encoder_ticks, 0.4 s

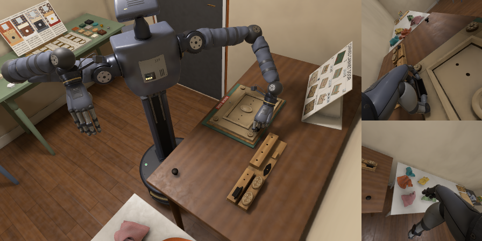R joints -4 110 42 126 102 -81 48, 401 -300 452, 0 0 -100, 100 0 0, 96, tips 15 -12 123, 21 106 124, 4 106 125, -13 107 122, -28 104 102. L joints 22 83 -53 94 123 -42 -77, 409 424 31, 1 0 -100, -51 86 0, 28, tips 16 -18 107, 16 -77 108, 7 -45 63, -10 -42 56, -22 -42 51. Torso joints 768. Base. Camera 1104 -182 1052, -66 18 -72, 38 92 -11
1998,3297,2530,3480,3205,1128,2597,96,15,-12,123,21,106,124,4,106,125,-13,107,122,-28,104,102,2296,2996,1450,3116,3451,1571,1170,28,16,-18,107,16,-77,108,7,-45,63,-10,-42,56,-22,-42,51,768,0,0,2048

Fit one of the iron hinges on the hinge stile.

1998,3297,2530,3480,3204,1128,2597,96,15,-12,123,21,106,124,4,106,125,-13,107,122,-28,104,102,2306,3018,1461,3141,3447,1560,1197,35,15,-13,111,15,-81,112,7,-44,66,-10,-42,58,-22,-41,53,768,0,0,2048
